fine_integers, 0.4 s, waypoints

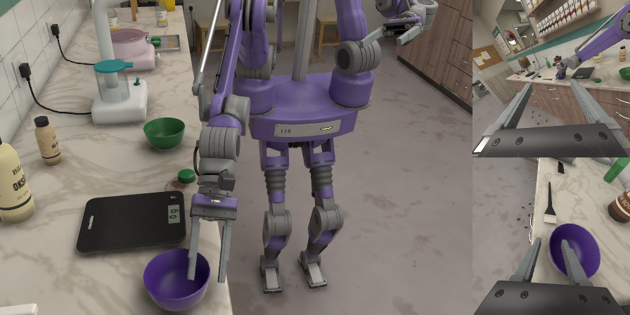R 738 -409 47, 72 -20 -66, -9 -98 20, 42. L 332 50 309, 65 -76 -7, -74 -61 -27, 80. Camera 1240 -430 619, -83 12 -55, 15 99 0
73774,-40931,4716,26804,15,11649,4200,33248,4980,30921,17261,-10989,18248,8000

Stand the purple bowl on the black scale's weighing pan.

73802,-40974,4574,26806,14,11644,200,33222,4992,30923,17256,-10989,18251,8000
